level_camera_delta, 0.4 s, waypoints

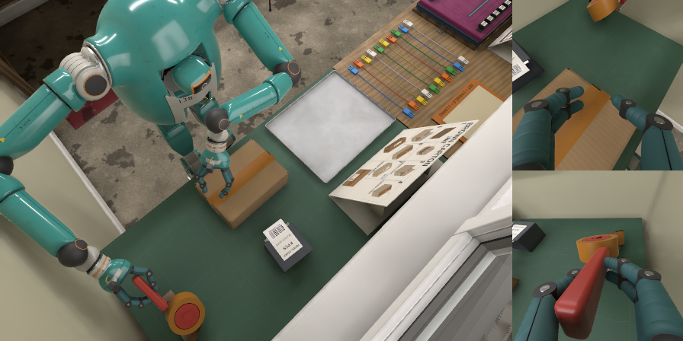R -324 945 10, 69 59 -41, -57 10 -82, 18, tips 0 -17 145, 12 16 146, -12 18 147. L -157 941 318, -13 76 -63, -98 0 20, 40, tips 0 29 145, 12 -28 146, -12 -28 147. Base. Camera 1096, -2 93 38, 100 2 0

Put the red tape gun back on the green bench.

R542577454472500471486t500518493i500483493m500480491 L500499500500500500501t500500500i500500500m500500500 B500500500
